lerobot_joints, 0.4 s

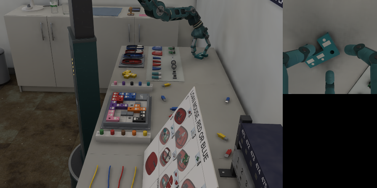R joints -19 33 53 -34 -62 -121, 588 120 37, 0 -1 -100, -87 50 0, 61, tips 0 -39 153, 34 19 152, -34 19 153. Torso joints 756. Base. Camera -278 -1464 687, 27 84 -47, 95 -30 0
{"j1.pos": -19.3, "j2.pos": 32.9, "j3.pos": 52.6, "j4.pos": -33.9, "j5.pos": -61.6, "j6.pos": -120.7, "grip.pos": 41, "thumb_x.pos": 0.0, "thumb_y.pos": -39.0, "thumb_z.pos": 153.0, "index_x.pos": 33.8, "index_y.pos": 19.5, "index_z.pos": 152.5, "middle_x.pos": -33.5, "middle_y.pos": 19.4, "middle_z.pos": 152.7, "t1.pos": 756.1, "forward.pos": 0.0, "left.pos": 0.0, "turn_left.pos": 0.0}

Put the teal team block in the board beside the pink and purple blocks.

{"j1.pos": -19.1, "j2.pos": 33.8, "j3.pos": 48.6, "j4.pos": -34.9, "j5.pos": -58.8, "j6.pos": -118.8, "grip.pos": 37, "thumb_x.pos": 0.0, "thumb_y.pos": -32.0, "thumb_z.pos": 153.0, "index_x.pos": 29.3, "index_y.pos": 17.0, "index_z.pos": 152.5, "middle_x.pos": -28.0, "middle_y.pos": 16.4, "middle_z.pos": 152.7, "t1.pos": 756.1, "forward.pos": 0.0, "left.pos": 0.0, "turn_left.pos": 0.0}
